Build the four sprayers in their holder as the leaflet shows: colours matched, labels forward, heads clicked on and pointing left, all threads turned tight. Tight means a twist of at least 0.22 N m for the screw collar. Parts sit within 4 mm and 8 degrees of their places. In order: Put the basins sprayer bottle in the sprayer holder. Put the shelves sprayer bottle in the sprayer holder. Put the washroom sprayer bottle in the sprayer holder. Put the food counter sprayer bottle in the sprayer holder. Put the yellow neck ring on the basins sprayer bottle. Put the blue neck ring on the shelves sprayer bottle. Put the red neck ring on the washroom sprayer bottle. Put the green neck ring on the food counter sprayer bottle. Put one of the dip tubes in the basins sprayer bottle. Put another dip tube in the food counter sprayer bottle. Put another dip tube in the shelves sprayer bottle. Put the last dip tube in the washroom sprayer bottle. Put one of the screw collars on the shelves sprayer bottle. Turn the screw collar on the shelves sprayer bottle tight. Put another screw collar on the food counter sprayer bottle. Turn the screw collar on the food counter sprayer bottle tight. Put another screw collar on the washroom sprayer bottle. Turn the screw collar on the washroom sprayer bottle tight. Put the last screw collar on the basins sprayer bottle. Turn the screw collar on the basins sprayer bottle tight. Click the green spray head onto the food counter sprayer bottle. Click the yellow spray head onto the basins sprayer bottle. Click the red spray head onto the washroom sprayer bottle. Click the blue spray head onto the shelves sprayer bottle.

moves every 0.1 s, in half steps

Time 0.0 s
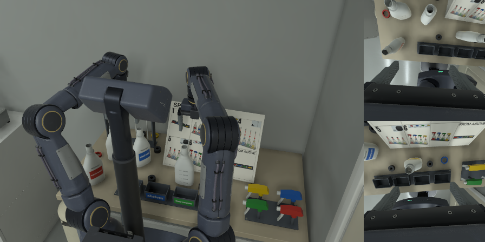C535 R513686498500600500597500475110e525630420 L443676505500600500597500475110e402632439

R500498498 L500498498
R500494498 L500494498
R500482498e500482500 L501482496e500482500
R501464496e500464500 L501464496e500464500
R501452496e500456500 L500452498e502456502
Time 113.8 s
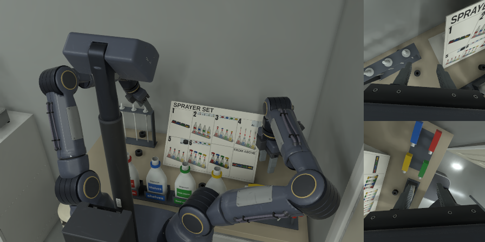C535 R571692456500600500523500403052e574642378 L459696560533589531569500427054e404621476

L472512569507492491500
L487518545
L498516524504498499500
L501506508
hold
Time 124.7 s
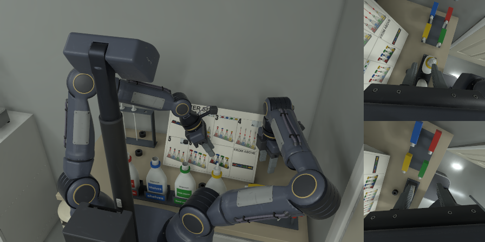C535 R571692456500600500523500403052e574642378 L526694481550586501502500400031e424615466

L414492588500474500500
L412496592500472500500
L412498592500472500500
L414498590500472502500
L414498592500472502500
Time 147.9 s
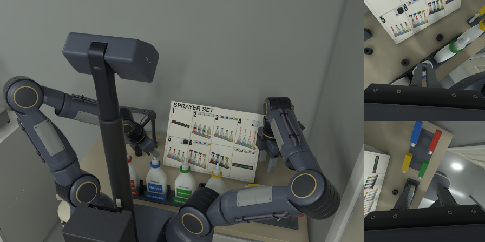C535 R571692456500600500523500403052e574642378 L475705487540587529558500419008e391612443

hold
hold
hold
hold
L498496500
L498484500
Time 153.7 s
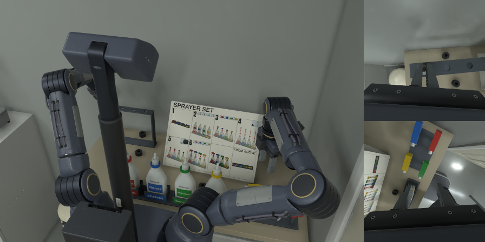C535 R571691456500600500523500403052e574642378 L414704586520587546591500459008e400628485

L500434498
L500414498
L498402498
L498400498
L498398500
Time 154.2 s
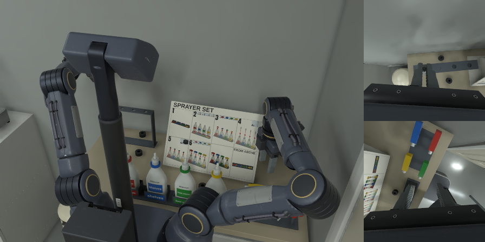C535 R571691456500600500523500403052e574642378 L414680586520587546591500459008e401624481

L500398500
L500400500
L501410496
L502430486
L508448471500502500500
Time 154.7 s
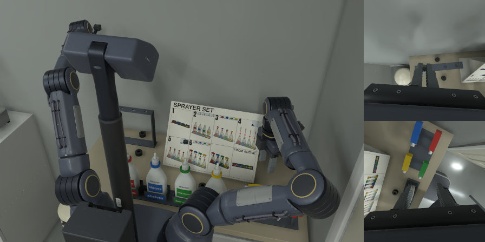C535 R571692456500600500523500403052e574642378 L415657584520587545591500459008e403624481

L517462442500504500500
L527476415500506498500
L532484395500506498500
L535488384500506500500
L538490380500506500500
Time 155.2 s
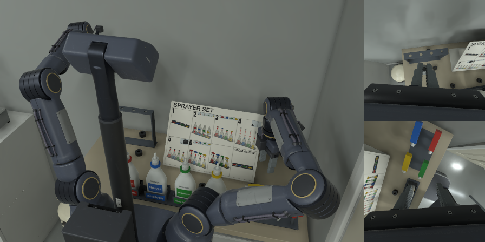C535 R571692456500600500523500403052e574642378 L424651558523586545589500455008e397614459

L538490382498508500500
L537492384498508500500
L538494382498506502500
L538496380498506500500
L537498384498508500500
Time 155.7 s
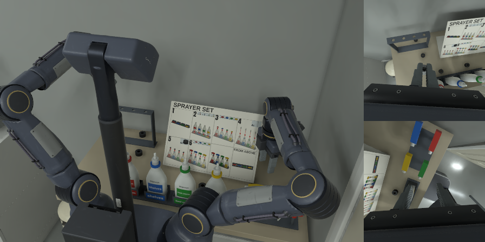C535 R571692456500600500523500403052e574642378 L435650526526586544586500449008e384614435

L537498384498508500500
L534498390498506500500
L530500405498506500500
L526504419
L522510434498504500500
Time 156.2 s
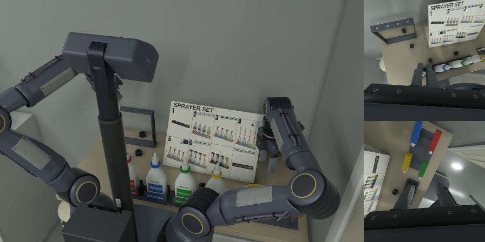C535 R571691456500600500523500403052e574642378 L443650500528586542583500445008e374620423

L515516452
L508520471500502500500
L504518486500502500500
L501510494
L500504498
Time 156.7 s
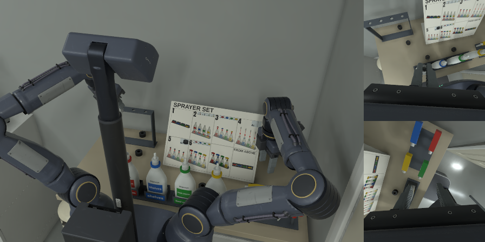C535 R571691456500600500523500403052e574642378 L445655495528587541583500444008e372622420

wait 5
L498500502
hold
hold
hold
L498508500
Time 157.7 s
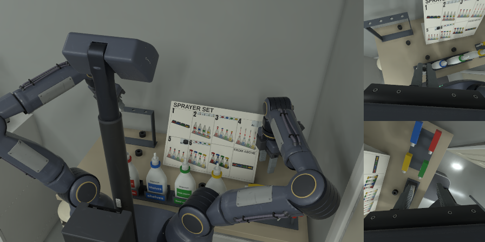C535 R571691456500600500523500403052e574642378 L445655495528587541583500444008e372621420

L498518500
L498526500
L498534500
L498548500
L498562500
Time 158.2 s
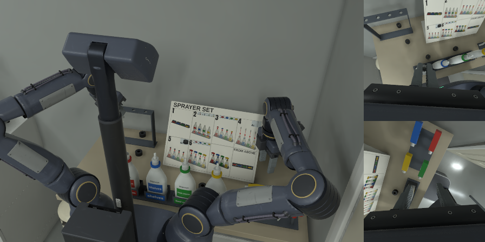C535 R571691456500600500523500403052e574642378 L445663495528587541583500444008e372622419

L498576500e494504499
L498584498
L498588498
L498584500
L498576500
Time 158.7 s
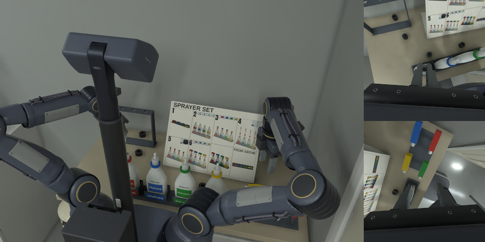C535 R571691455500600500523500403052e574642378 L446686495528587541583500444008e372622419

L498570498
L498556498
L498546498
L498538500
L498528500
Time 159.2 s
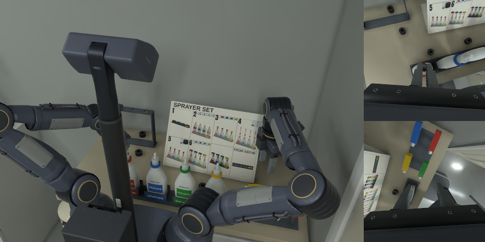C535 R571691456500600500523500403052e574642378 L446701495528587541583500444008e376619423

L498520500
L498514498
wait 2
L498500500
hold
L498500500500500500540
L498500500500500500540
L498500500500500500540
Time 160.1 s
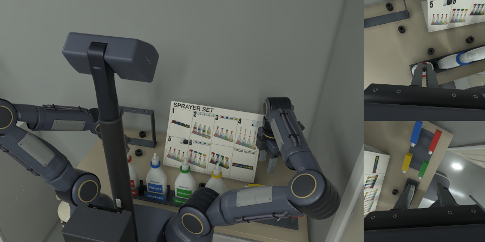C535 R571691456500600500523500403052e574642378 L445705495528587541583500443008e378618424

L498500500500500500540
L498500500500500500540
L498500500500500500534
hold
hold
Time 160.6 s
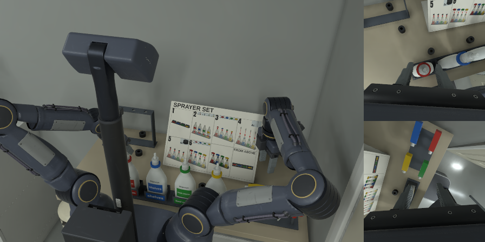C535 R571691456500600500523500403052e574642378 L445705495528587541583500444048e378618424

hold
hold
L500496498
L500480498
L500466500
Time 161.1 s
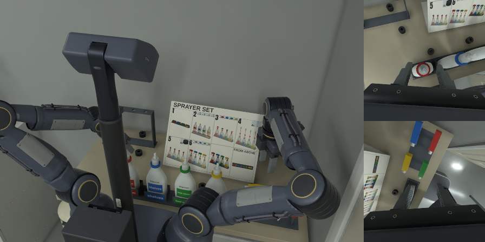C535 R571691456500600500523500403052e574642378 L446702495528587541583500444053e377618424

L501464504498498502500
L507472509495498503500
L516502516491498507500
L525538522484496510500
L534570531478492513500
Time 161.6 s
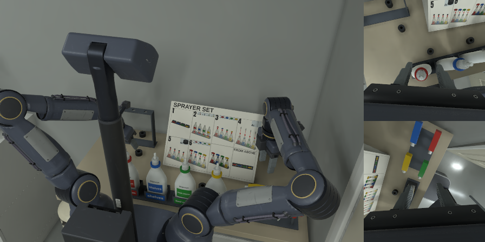C535 R571691455500600500523500403052e574642378 L450703499522592534584500446053e382615432

L539588534473490516500
L541602534471490518500
L538608530471488516500
L537614524474488514500
L534610515478490513500
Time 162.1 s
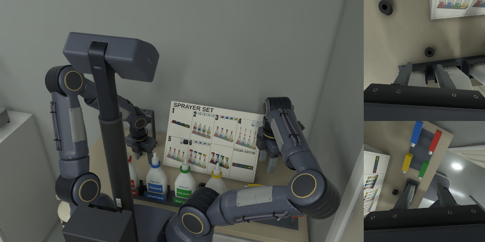C535 R571692456500600500523500403052e574642378 L461733508504600509589500455053e411616470

L529604506482492510500
L524594502487494504500
L514568498494496501500
L504544499
L500520498500500500500
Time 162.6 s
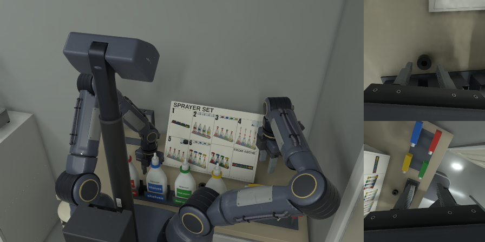C535 R571692456500600500523500403052e574642378 L466753509500600500591500459053e428628487

hold
L498500500
hold
L498502500
L498512500
L498524500
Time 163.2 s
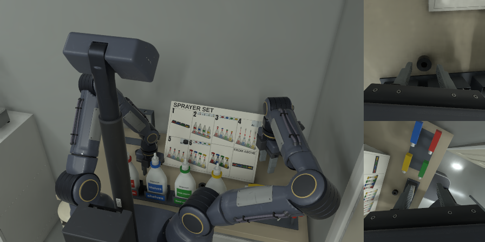C535 R571692456500600500523500403052e574642378 L466754509500600500591500459053e429630488

L498530500
L498528500
L498516500
hold
hold
L496498497
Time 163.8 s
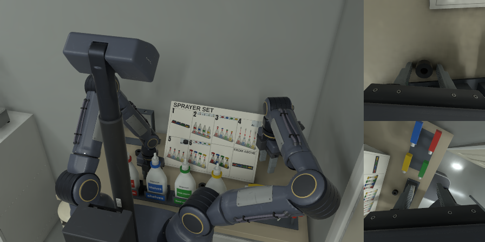C535 R571692456500600500523500403052e574642378 L466760509500600500591500459053e433633491

hold
L498498498500500498460
L498498500500500498460
L498500500500500500460
hold
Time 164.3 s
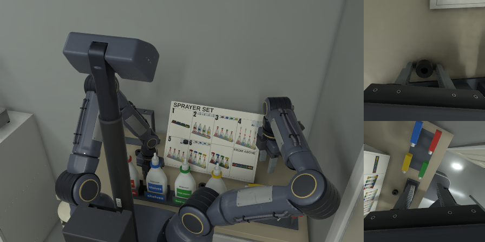C535 R571692456500600500523500403052e574642378 L466760509500600500591500459043e432633491

L498498498500500500460
L498498498500500500464
hold
hold
L496490499
L496474499
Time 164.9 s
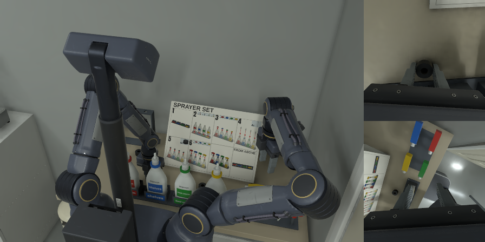C535 R571692456500600500523500403052e574642378 L466759509500600500591500459035e432632491

L492448497500494500500
L489426494500486500500
L489406490500474500500
L492396483500462500500
L503398478500450500500
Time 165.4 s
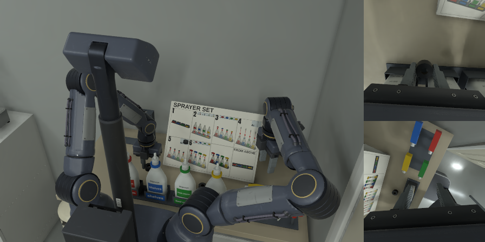C535 R571692456500600500523500403052e574642378 L464738507500600501597500477035e421621478

L516410476500444500500
L524422477500442502500
L524424477500440500500
L517418478500438500500
L507414479498440500500
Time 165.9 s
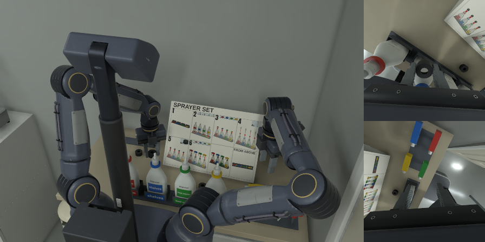C535 R571692456500600500523500403052e574642378 L470715501500600501595500532035e417613462

L502418476498444500500
L503426468500448500500
L504442462500452500500
L506458458500458500500
L508476461500466500500
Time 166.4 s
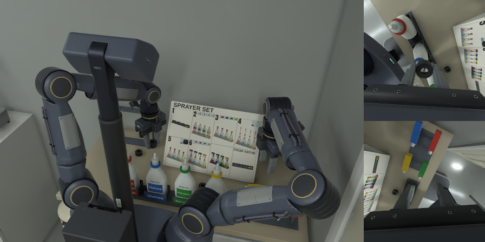C535 R571692456500600500523500403052e574642378 L472697492500600500569500572035e410610453

L509494465500472500500
L506508475500480500500
L502514484500490500500
L499514492500496500500
hold
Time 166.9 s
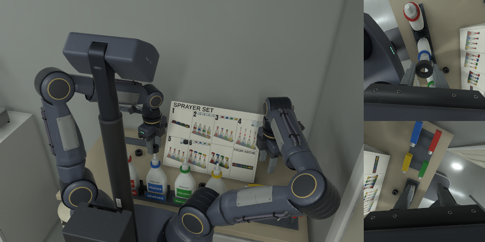C535 R571692456500600500523500403052e574642378 L474699486500600500557500582035e410610451

hold
hold
L498510500
L498520500
L498526500
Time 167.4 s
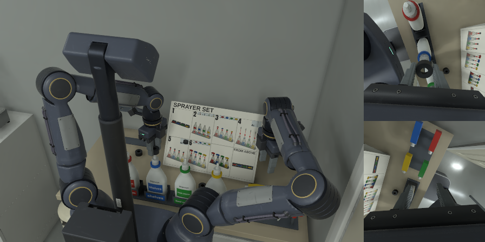C535 R571692456500600500523500403052e574642378 L474701487500600500557500582035e411610452

L498530500
L498526500
L496522497
L496518497
L498514500
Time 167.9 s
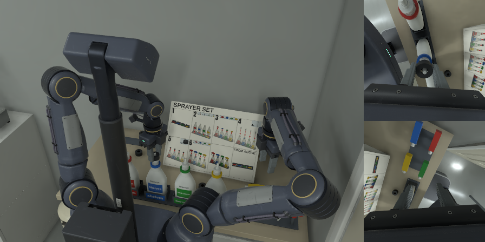C535 R571692456500600500523500403052e574642378 L474708487500600500557500582035e414610453

L498510500
L496508497
L496506497
hold
hold
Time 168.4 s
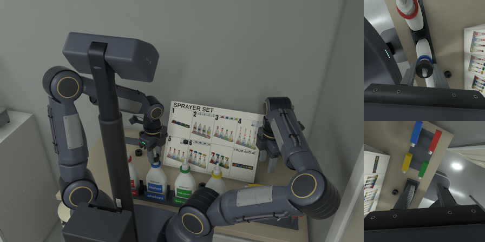C535 R571692456500600500523500403052e574642378 L474710487500600501557500582035e415610454

L498502500500546500500
L498504500500594500500
L498504500500612500500
L498504500500616500500
L498504498500616500500
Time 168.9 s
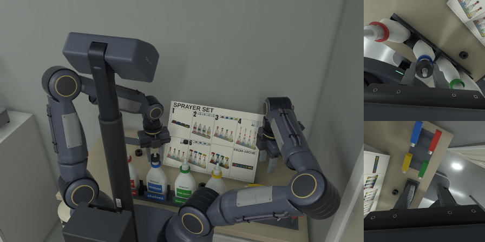C535 R571692456500600500523500403052e574642378 L474710487500600500598500519035e413611457

L498504498500614500500
L498504498500612500500
L498504498500616500500
L498504498500616500500
L498504498500616500500
